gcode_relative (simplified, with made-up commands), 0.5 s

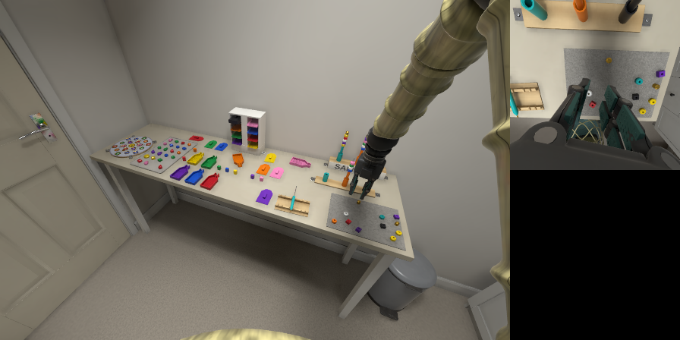R 743 -304 921, 1 0 -100, -48 -88 0, 28. Camera 136 12 1456, 78 11 -62, 14 -99 0

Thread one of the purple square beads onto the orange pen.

G91 G1 X-84.3 Y-5.9 Z-50.6 A0.0 B-0.1 C-12.9 S28.1
